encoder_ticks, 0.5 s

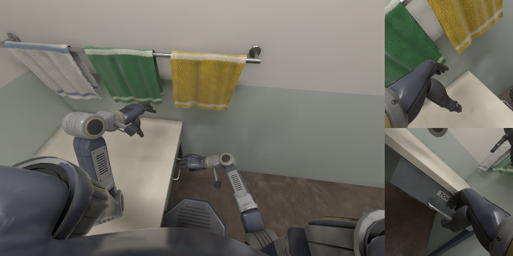R joints -89 0 70 78 67 -69 -95, 325 77 749, 0 46 -89, -3 89 46, 35, tips 15 22 124, 21 72 125, 4 72 125, -12 73 122, -28 75 109. L joints 72 21 -46 133 42 -94 -5, 410 251 1022, 23 -13 -96, -96 16 -25, 96, tips 15 12 123, 21 -105 124, 4 -106 125, -13 -107 122, -28 -104 102. Torso joints 604. Base. Head 9 54. Camera 104 11 1455, 58 9 -81, 15 -99 0
1038,2053,2845,2933,2806,1260,972,35,15,22,124,21,72,125,4,72,125,-12,73,122,-28,75,109,2862,2283,1523,3557,2524,974,1985,96,15,12,123,21,-105,124,4,-106,125,-13,-107,122,-28,-104,102,604,0,0,2048,2145,2666

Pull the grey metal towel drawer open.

1048,2104,2828,2874,2746,1297,955,35,15,22,124,21,72,125,4,72,125,-12,74,122,-27,75,109,2862,2283,1523,3557,2524,974,1986,96,15,13,122,21,-106,124,4,-106,125,-13,-107,122,-28,-104,103,604,0,0,2048,2145,2667
